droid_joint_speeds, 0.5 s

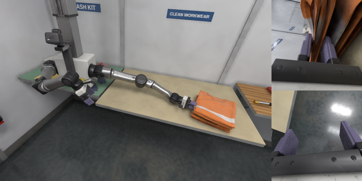R joints 92 -23 -59 58 -91 88 153, 433 309 1020, -16 50 -85, 95 32 0, 94. L joints -27 85 -8 26 -74 -19 104, 204 1068 867, 41 91 0, 0 -1 -100, 24. Torso joints 147. Base. Camera 1073 648 1555, -82 -7 -57, -11 99 5

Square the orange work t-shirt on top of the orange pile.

[-0.01, 0.00, 0.00, 0.01, 0.00, 0.00, 0.00, 0.01, -0.68, 0.30, -0.36, 0.17, 1.14, -0.18, -0.06, 0.27, 0.004, 0.000, 0.000, 0.000]
